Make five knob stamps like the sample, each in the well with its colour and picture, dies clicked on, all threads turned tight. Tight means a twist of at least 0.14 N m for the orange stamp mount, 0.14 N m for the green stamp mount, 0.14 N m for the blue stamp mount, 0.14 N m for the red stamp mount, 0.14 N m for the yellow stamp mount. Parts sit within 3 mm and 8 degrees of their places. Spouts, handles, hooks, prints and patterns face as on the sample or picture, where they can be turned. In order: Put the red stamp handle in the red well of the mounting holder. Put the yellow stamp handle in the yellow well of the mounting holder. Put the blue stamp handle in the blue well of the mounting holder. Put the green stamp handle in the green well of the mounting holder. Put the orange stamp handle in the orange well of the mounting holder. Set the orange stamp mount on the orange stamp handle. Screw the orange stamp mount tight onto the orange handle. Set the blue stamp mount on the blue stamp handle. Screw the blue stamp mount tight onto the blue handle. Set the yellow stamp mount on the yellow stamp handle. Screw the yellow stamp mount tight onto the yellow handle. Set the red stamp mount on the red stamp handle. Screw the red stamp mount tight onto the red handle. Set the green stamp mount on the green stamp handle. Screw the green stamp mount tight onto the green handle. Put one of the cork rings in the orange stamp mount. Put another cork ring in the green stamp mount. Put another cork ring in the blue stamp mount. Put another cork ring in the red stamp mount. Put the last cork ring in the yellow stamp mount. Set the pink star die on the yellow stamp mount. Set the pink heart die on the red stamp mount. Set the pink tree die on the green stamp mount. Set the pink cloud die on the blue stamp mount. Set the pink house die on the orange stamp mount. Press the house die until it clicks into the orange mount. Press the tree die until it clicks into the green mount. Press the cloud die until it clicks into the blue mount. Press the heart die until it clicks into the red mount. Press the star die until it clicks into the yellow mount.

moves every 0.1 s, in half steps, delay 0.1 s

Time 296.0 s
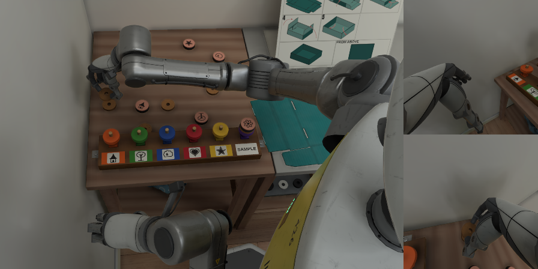C559 R449715400499597478414511550021t515524622i518574623m507548568r489547560e559679393 L475700307497594535600502504104t509510633i525388635m506387635r489387631e519707223

R523466393494468499500
R520470400494468499500
R518480417496468498500
R515492435496468498500
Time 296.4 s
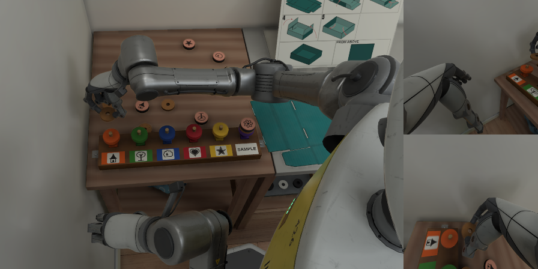C559 R453709381504597476406512533021t515524622i518574623m507548568r489547560e560680393 L475700307497594535600502504104t509510633i525388635m506387635r489387631e519707223

R509500460496474498500
R505500481
R502498493497496500500
Rt501507499i500495499
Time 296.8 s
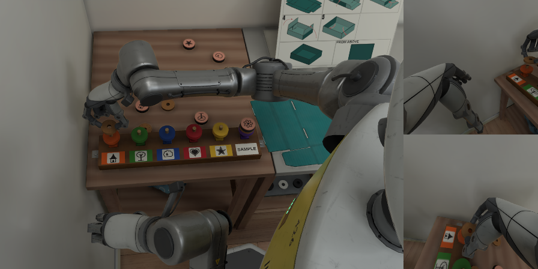C559 R455709372509597476402513516021t515524622i518574623m507548568r489547560e560679394 L475700307497594535600502504104t509510633i525388635m506387635r489387631e518707223

Rt501505499i500497499m500500501r500499501
R499506498m500500502r500499502
R497520500499500498500m500500503
R498528501r500499502
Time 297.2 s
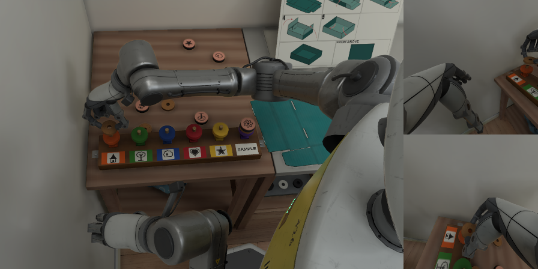C559 R455710372509596475402513515021t515524623i517574623m507548569r489546562e560680393 L475700307497594535600502504104t509510633i525388635m506387635r489387631e519707223

R498524501
R500518500
R502516499
R503518498
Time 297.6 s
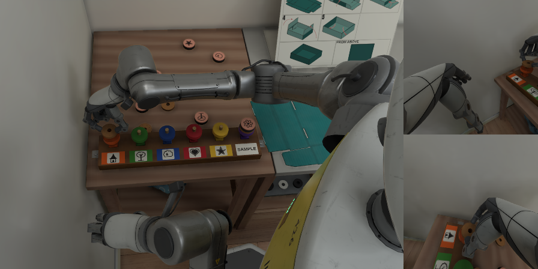C559 R454715373510596474402514515021t515524623i517574623m507548571r489545563e560681392 L475700307497594535600502504104t509510633i525388635m506387635r489387631e519707223

R500518497
R500514497
R500506497
hold
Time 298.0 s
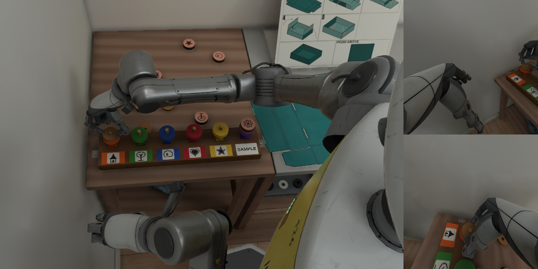C559 R454718373510596474402514515021t515524623i517574623m507548571r489545563e561682391 L475700307497594535600502504104t509510633i525388635m506387635r489387631e519707223

Rm500499501
hold
Rt500502500i500498500
Rt500501500i500499500m500501499
R502496499t500499500i500501500
Rt500499500
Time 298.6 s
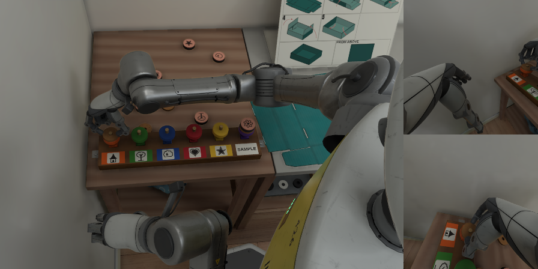C559 R454718373510596474402514515021t515524622i517575624m507548572r489545563e561682391 L475700307497594535600502504104t509510633i525388635m506387635r489387631e519707223

R500496497t500499500i500502500
R500496497t500498500
R500490497t499495500i499506500m500499503r500499502
R502484499t499495501i499507501m500499505r500499505
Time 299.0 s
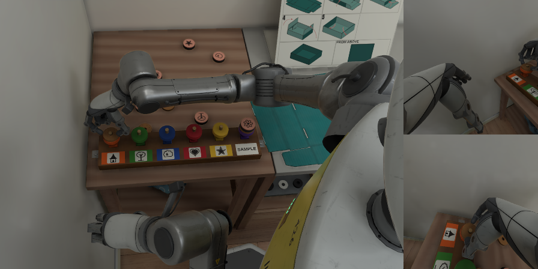C559 R454718372510596474402514515025t515522622i517577624m507548571r489545563e561682391 L475700307497594535600502504104t509510633i525388635m506387635r489387631e519707223

R499478508503506500500m500500506r500499506
R494476531508518497500m500500505r500499505
R488490556512526496500m500500504
R482516578513528494500r500500502
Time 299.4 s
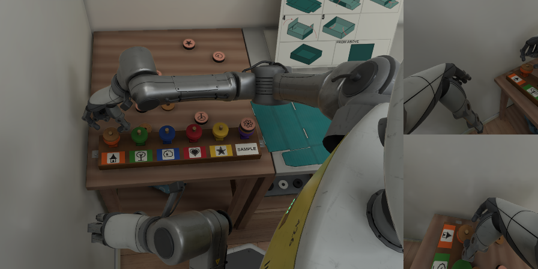C559 R453714377509597477404515524032t514518623i516583625m507548578r489543570e559680392 L475700307497594535600502504104t509510633i525388635m506387635r489387631e519707223

R479538593515530496500
R477548597515530496500
R481550592516530498500
R483550582517530499500
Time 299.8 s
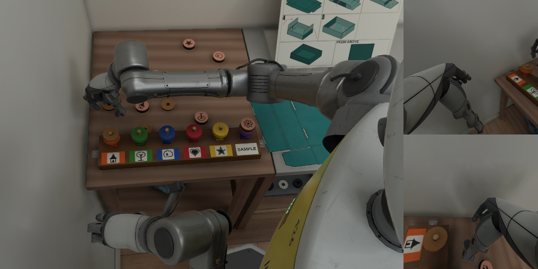C559 R449722396508598483412515544032t514517623i516583625m507547580r489543571e555679391 L475700307497594535600502504104t509510633i525388635m506387635r489387631e519707223

R487544564518530501500
R491536543518528501500
R494524525514522502500
R499512508508512501500
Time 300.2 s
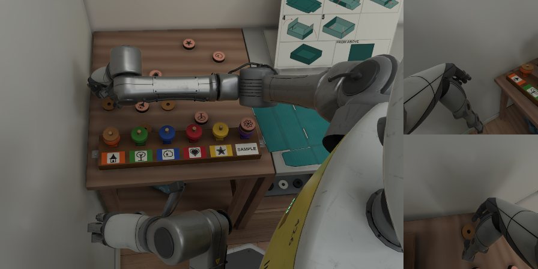C559 R446730409507599492421510561032t514517623i516583625m507547580r489543571e552681389 L475700307497594535600502504104t509510633i525388635m506387635r489387631e519707223

hold
hold
hold
R500512500
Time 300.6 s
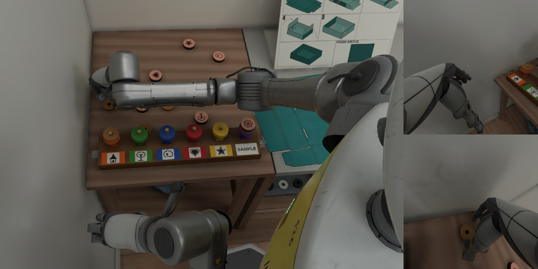C559 R446732410506600495425508565032t514517623i516583625m507547580r489543571e551682387 L475700307497594535600502504104t509510633i525388635m506387635r489387631e519707223

R501526502
R502530499
R503524498
R502512499
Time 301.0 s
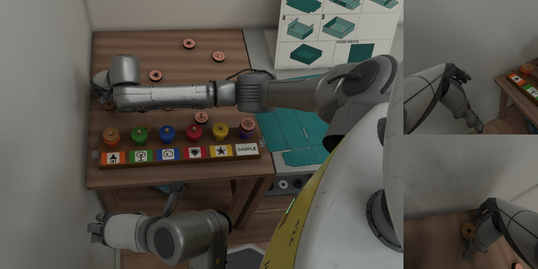C559 R446736410506600495425508565032t514517623i516583625m507547580r489543571e551682386 L475700307497594535600502504104t509510633i525388635m506387635r489387631e519707223

R503508498m500500501
Ri500501501
hold
Rt500502498i500498500
Rt501505498i501495500
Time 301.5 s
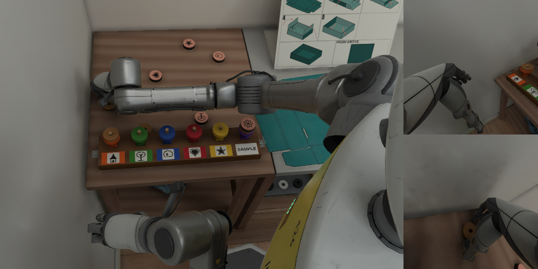C559 R446737410505600496425507565031t514518623i516583623m507547580r489543571e551683385 L475700307497594535600502504104t509510633i525388635m506387635r489387631e518707223

Rt501505499
hold
Rt500502500i500496501
Ri500496501
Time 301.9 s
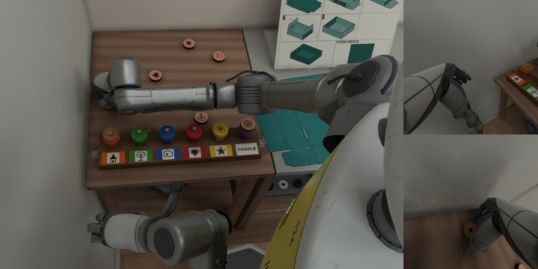C559 R446737411505600496425507565025t515522622i517579623m507547580r489543571e551683385 L475700307497594535600502504104t509510633i525388635m506387635r489387631e518707223

Rt500502500i500496501
Rt500499500i500501500
Rt500502500i500498500m500500499r500500499
Rt500505499i501495499m500500496r500500497
Rt500508499i501493499
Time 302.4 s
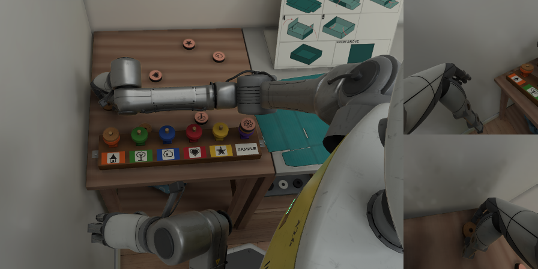C559 R446738410505600495425507565023t515523622i517577622m507548579r489544570e551683385 L475700307497594535600502504104t509510633i525388635m506387635r489387631e519707223

Rt500507499m500500497r500500497
R503502498t500507499i501493499m500500497r500500497
R503494498t500507499m500500497r500500497
R503486498t500507499m500500497r500500497
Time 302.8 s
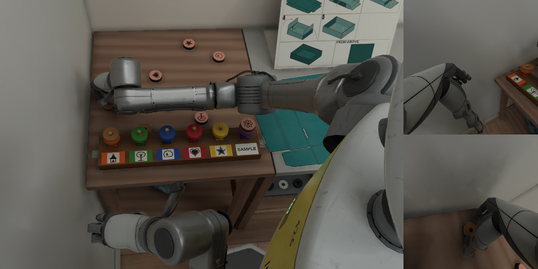C559 R446737410506600495425508565021t515524622i517576623m507548575r489544566e551683385 L475700307497594535600502504104t509510633i525388635m506387635r489387631e519707223

R502478499t500507499m500500497r500501497e500492513
R502470496500498500500
R512462483500494500500t501508498m500500497r500501497
R524456469497490500500t500507498i500495499m500500497
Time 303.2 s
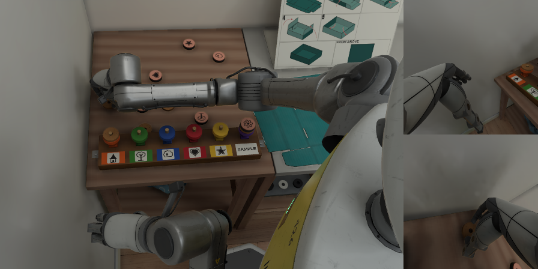C559 R446733410506600495424508565021t515524622i518575623m507548572r489544563e551682387 L475700307497594535600502504104t509510633i525388635m506387635r489387631e518707223

R540450451496488498500t500506499i500496500m500500497r500501498
R550446435496486498500t500507498i500495499m500501498
R557446427498486497500t501507498i501494498r500502499
R557448424498488497500t500508498i501493498m500501499
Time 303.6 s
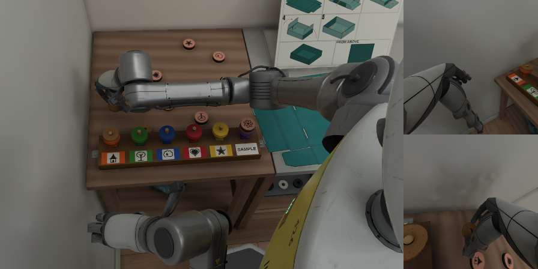C559 R455723399506600494419509558022t515524622i517576623m507548568r489546561e559683389 L475700307497594535600502504104t509510633i525388635m506387635r489387631e518707223

R557448427495488497500t500508498
R556450425495486497500t501508498e531500506
R554456429495486497500t501508498
R550462435496486498500
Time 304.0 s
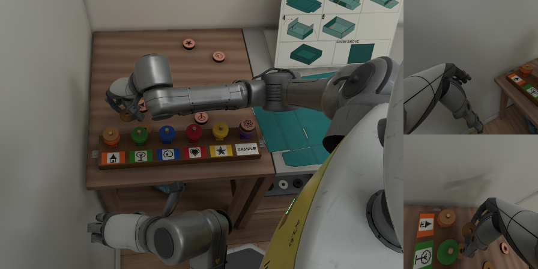C559 R466713384508599493414511550022t515524622i517575623m507549568r489547560e567685390 L475700307497594535600502504104t509510633i525388635m506387635r489387631e518707223

R540476448496488498500
R529488462495488497500
R515496478
R505498491499496498500t500505499i500496499
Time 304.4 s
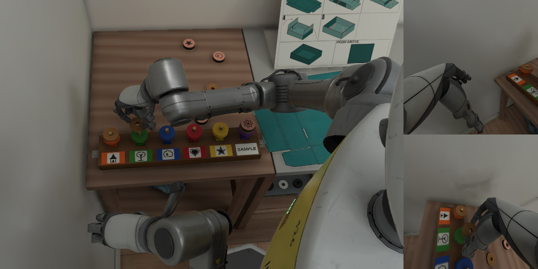C559 R474709375510599491410513542022t515524622i517575623m507549568r489547560e572685390 L475700307497594535600502504104t509510633i525388635m506387635r489387631e518707223

Rt500503499i500498500m500499501r500499501
Rm500499503r500499502
R502500499r500499503
R502512499m500500503r500499502
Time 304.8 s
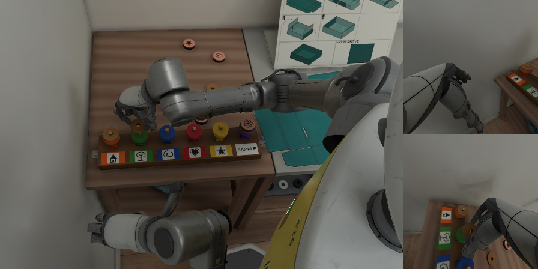C559 R474709374510599491410513541022t515524622i517576623m507548570r489546562e572685390 L475700307497594535600502504104t509510633i525388635m506387635r489387631e518707223

R500524500
R500526500
R500520497
R500518497
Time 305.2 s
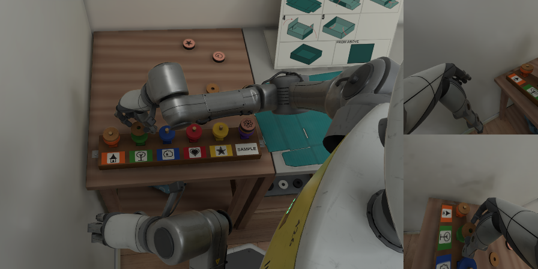C559 R474713375510599491410513541022t515524622i517576623m507548572r489545563e573686389 L475700307497594535600502504104t509510633i525388635m506387635r489387631e518707223

R500516497
R502518499
R502518499
R502510499
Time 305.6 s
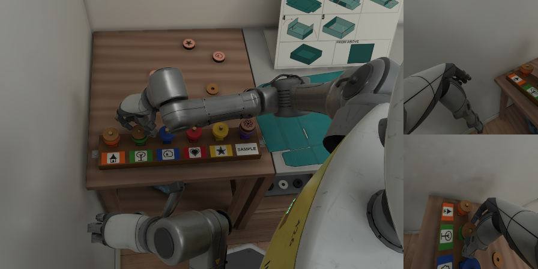C559 R474717375510599490410513541022t515524622i517576623m507548572r489545563e575687388 L475700307497594535600502504104t509510633i525388635m506387635r489387631e518707223

hold
hold
Rt500502500i500499500
Rt500499500i500499500
R500496497i500501500
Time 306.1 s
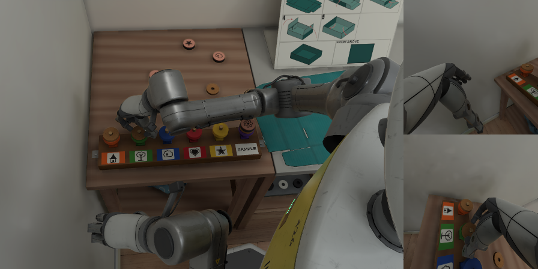C559 R474718375510599491410513541022t515523622i517576624m507548572r489545563e575688387 L475700307497594535600502504104t509510633i525388635m506387635r489387631e518707223

R500494497t500499500
Rt500499500i500502500
R502494499t500498500i500503500
R502488499t499495501i499506500m500499504r500499504
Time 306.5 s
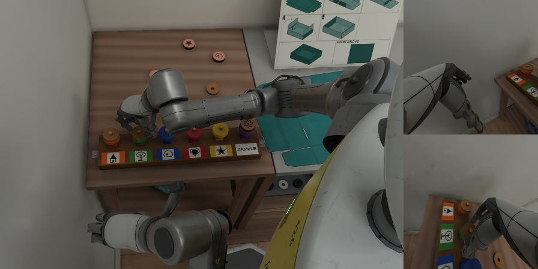C559 R474718375510599491410513541025t515522622i517578624m507548572r489545563e575688387 L475700307497594535600502504104t509510633i525388635m506387635r489387631e518707223

R501480502500498500500i499506501m500499506r500499505
R504478518501484502500m500500506r500499506
R507484538502470503500m500500504r500499504
R509510554502462503500m500500503
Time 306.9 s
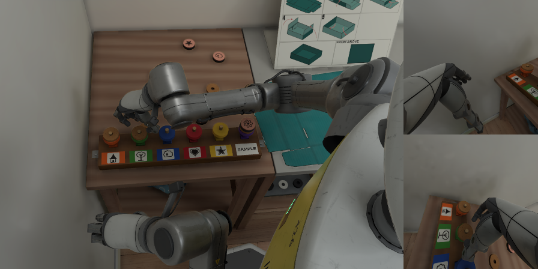C559 R474714379510599493406512532032t514518623i516584625m507547578r489544570e577684392 L475700307497594535600502504104t509510633i525388635m506387635r489387631e518707223

R510540558502462503500
R509564544504462505500r500500501
R506572523504462505500
R502562506504460505500
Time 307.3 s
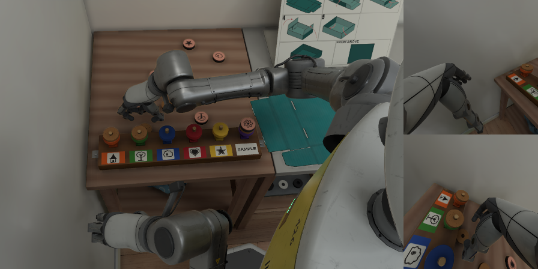C559 R476726388510600498401510505032t514518623i516584625m507547580r489543571e583679398 L475700307497594535600502504104t509510633i525388635m506387635r489387631e518707223

R502546499504464505500
R502522499502478503500
R502506499501492502500
hold
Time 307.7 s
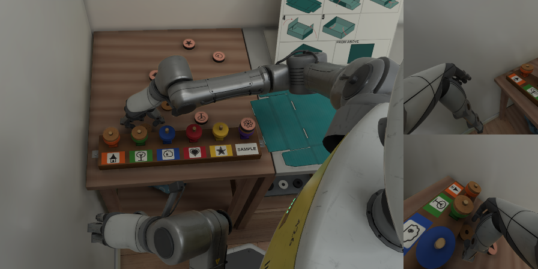C559 R476732389508600501401508488032t514518623i516584625m507547580r489543571e584677400 L475700307497594535600502504104t509510633i525388635m506387635r489387631e518707223

hold
R500512497
R502526499
R503530498
R503524498
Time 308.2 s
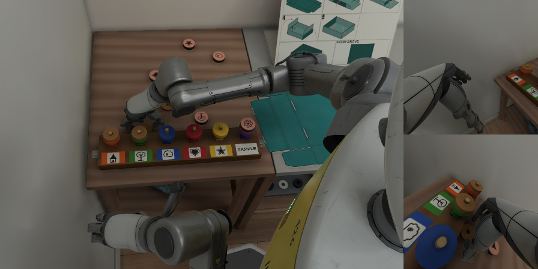C559 R476735389508600501401508488032t514518623i516584625m507547580r489543571e584678399 L475700307497594535600502504104t509510633i525388635m506387635r489387631e518707223

R502514496
R503508498502498499500
hold
hold
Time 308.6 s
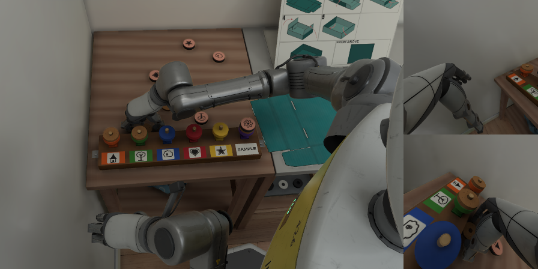C559 R476737389507600501401507487031t514518623i516583623m507547580r489543571e584679398 L475700307497594535600502504104t509510633i525388635m506387635r489387631e518707223

Rt500501499i500498500
Rt501505499i501495500
hold
hold
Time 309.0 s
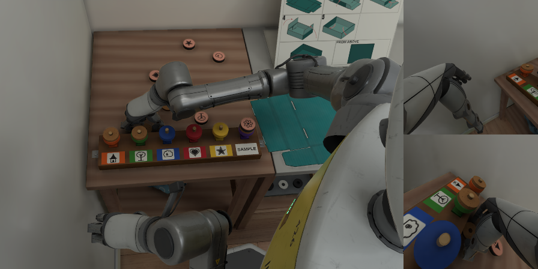C559 R475737389507600501401507487026t515521622i517580623m507547580r489543571e584679398 L475700307497594535600502504104t509510633i525388635m506387635r489387631e518707223

Ri500496501
Rt500501500i500496501
Ri500496501
Rt501504500i501496501
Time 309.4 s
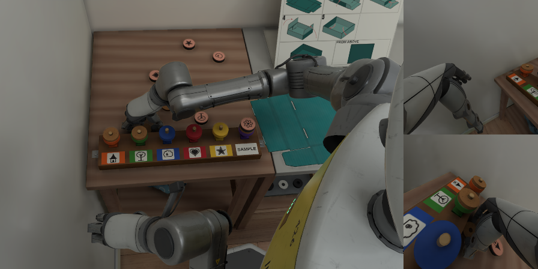C559 R475737389507600501401507487023t515522622i517577623m507547580r489543571e584679398 L475700307497594535600502504104t509510633i525388635m506387635r489387631e518707223

Rt500501499i500499500
Rt500504499i500497499m500500499r500500499
Rt500506499i501494499m500500496r500500497
Rt500507499i501493499
Rt500507499i501493499m500500497r500500497
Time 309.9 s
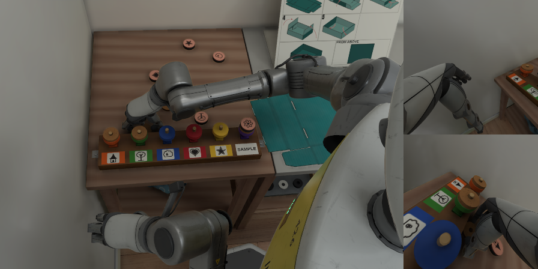C559 R475738389507600501401507487021t515524622i517576622m507547578r489543569e584679398 L475700307497594535600502504104t509510633i525388635m506387635r489387631e518707223

Rt500507499i501493499m500500497r500500497
R503502498t500507499m500500497r500500497
R503496498t500507499m500500497r500500497
R503488498t500507499m500500497r500501497
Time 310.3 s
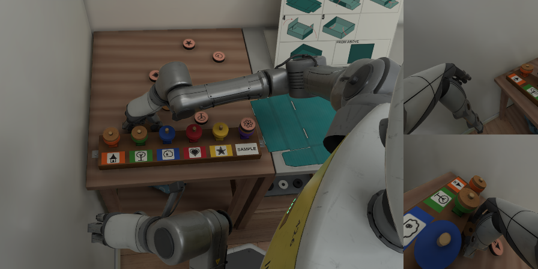C559 R476737389507600501401508487021t515524622i517576623m507547574r489543566e584679398 L475700307497594535600502504104t509510633i525388635m506387635r489387631e518707223

R503478498
R500468497500502500500t501508498i501493498m500500497r500501497
R500454497500512500500
R502438496499522498500t501509498m500501497r500501498
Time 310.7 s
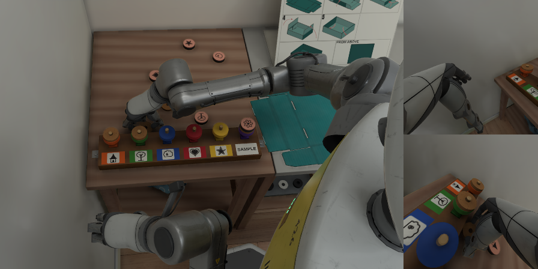C559 R476734389508600501401508487021t515524622i518575623m507547571r489544563e584677399 L475700307497594535600502504104t509510633i525388635m506387635r489387631e518707223

R506418495496528498500
R513406490495528497500
R528406480498528497500t501508498m500501499r500501499
R544418468498528497500
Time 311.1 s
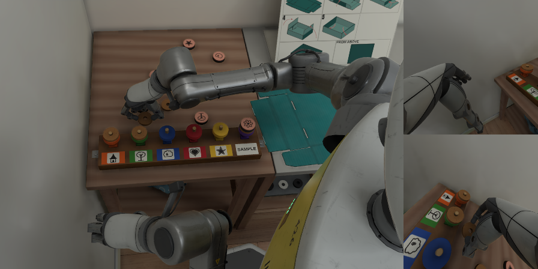C559 R478716387509600497401509507021t515524622i518575623m507548568r489545561e585676401 L475700307497594535600502504104t509510633i525388635m506387635r489387631e518707223

R561448457496528495500
R565476454496528495500
R553500461498528494500
R536510471498526494500
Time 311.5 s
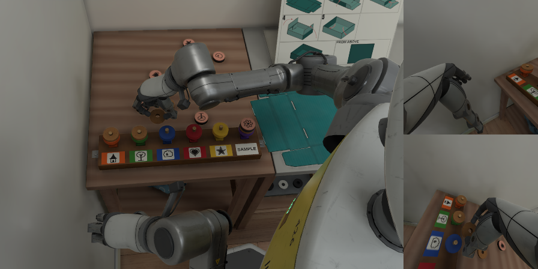C559 R489707379509599493404511527021t515524622i518575623m507549567r489546560e591679397 L475700307497594535600502504104t509510633i525388635m506387635r489387631e518707223

R519510485499516496500
hold
R502500496
R502500496500500500500
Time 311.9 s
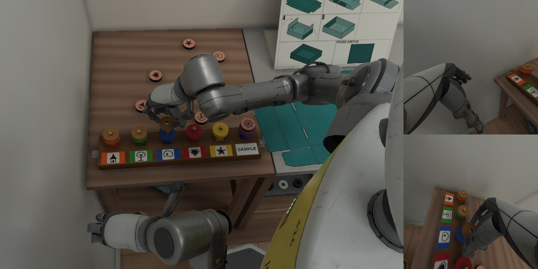C559 R493709377511599491408513536021t515524622i518575623m507549567r489546560e592681394 L475700307497594535600502504104t509510633i525388635m506387635r489387631e518707223

hold
R500500497
R499512498498500501500
R499526498497500502500
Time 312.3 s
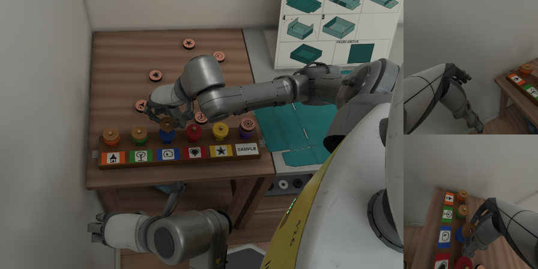C559 R493709377511599491408513536021t515524622i518575623m507549567r489546560e593682394 L475700307497594535600502504104t509510633i525388635m506387635r489387631e518707223

R500528497497500502500
R502522499
R500518497
R500518497
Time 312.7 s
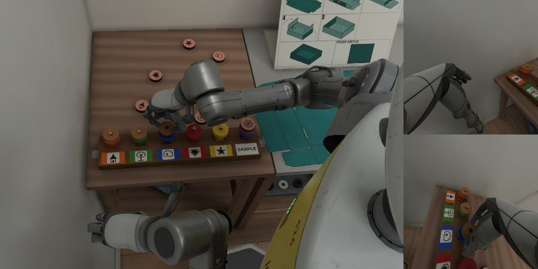C559 R493714377510599489408513536021t515524622i518575623m507549567r489546560e595683392 L475700307497594535600502504104t509510633i525388635m506387635r489387631e518707223

R500518497
R502516499
R502510499
hold
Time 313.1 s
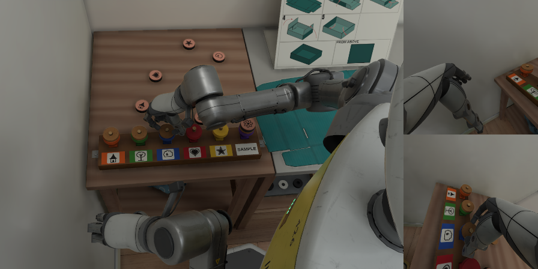C559 R493719377510599489408513536021t515524622i518575623m507549567r489546560e596684391 L475700307497594535600502504104t509510633i525388635m506387635r489387631e518707223

R500500497
hold
Rt501506499i501495499
R500498497t500502500i500498500
Rt500499500i500501500
R500496497
Rt500499500i500501500
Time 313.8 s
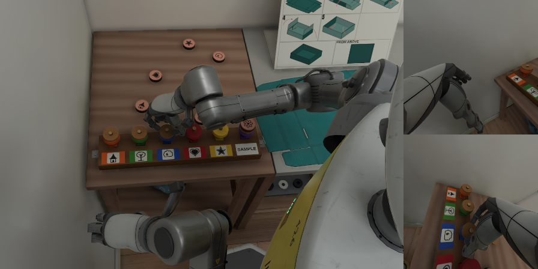C559 R493718377510599489408513536023t515523622i518575623m507549567r489546560e596684391 L475700307497594535600502504104t509510633i525388635m506387635r489387631e518707223

Rt500499500i500501500
R502494499t499497500i499503500
R500488497t499494501i499507501m500499504r500499503
R501482502t499496501m500498507r500498506
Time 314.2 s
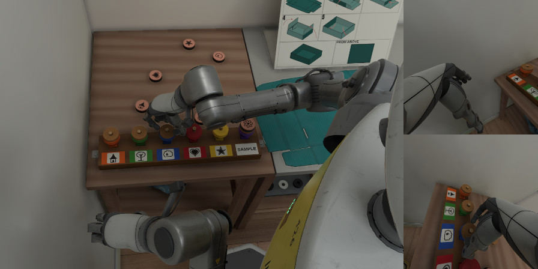C559 R493717377509599489408513536027t515520623i517579623m507549568r489546561e596684391 L475700307497594535600502504104t509510633i525388635m506387635r489387631e518707223

R501488520503502500500m500498508r500498508e501486517
R501498543m500499508r500498507
R499516567504504502500i500501500r500499505
R497530584506504501500m500500504
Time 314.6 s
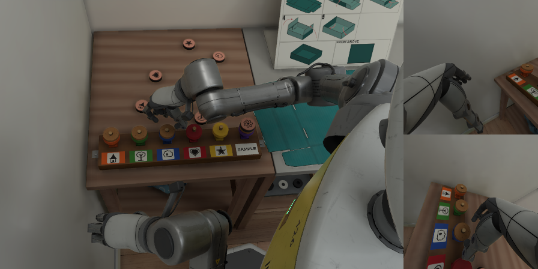C559 R492717383509599490408512537030t514518623i517583624m507547578r489543569e596682394 L475700307497594535600502504104t509510633i525388635m506387635r489387631e518707223

R498538591506504501500
R499538590505504503500r500500501
R500540581505504503500
R500538571507504502500
